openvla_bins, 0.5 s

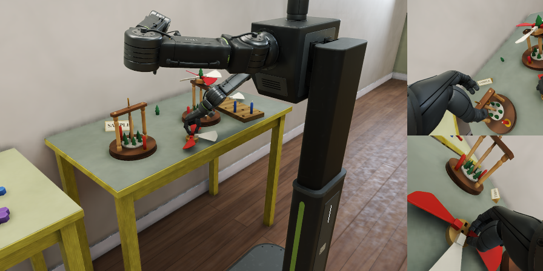R -50 -14 1492, -3 87 49, -99 -9 10, 9, tips 12 28 104, 19 49 105, 5 49 106, -9 36 47, -18 35 43. L -197 -247 1253, 0 90 44, 60 35 -72, 40, tips 13 -13 104, 20 -65 105, 6 -66 106, -9 -34 55, -18 -33 50. Base. Camera 1521, 0 -90 -44

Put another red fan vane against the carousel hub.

133 129 126 129 195 159 0 128 128 128 128 128 128 128 128 128 128 128 128 128 128 128 128 128 128 128 128 128 127 128 128 128 128 128 128 128 128 128 128 128 128 128 128 128 128 128 128
